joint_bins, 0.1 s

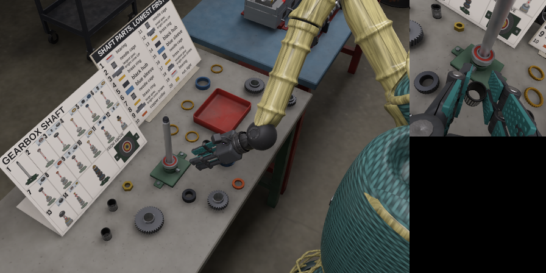R joints 129 15 49 136 33 51 120, 601 105 90, 66 39 -64, 51 -86 0, 27. Torso joints 502. Base. Camera 48 746 1223, 41 -49 -77, -77 -64 0

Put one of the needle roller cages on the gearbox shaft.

139 129 129 127 139 120 124 31 128 128 128 128
